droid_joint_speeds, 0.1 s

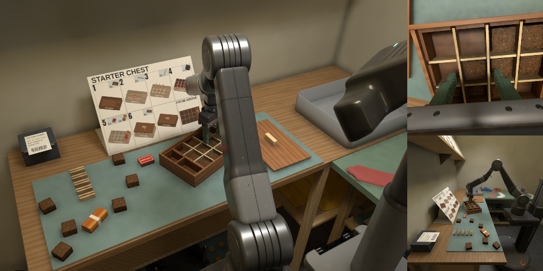R joints 14 51 70 0 59 -33, 613 -204 921, 0 0 -100, -34 94 0, 62. Torso joints 485. Base. Camera -312 363 1741, 69 -40 -60, -48 -88 2

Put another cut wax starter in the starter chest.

[-0.09, -0.18, 0.11, 0.00, 0.07, 0.09, 0.47, -0.001, 0.000, 0.000, 0.00]
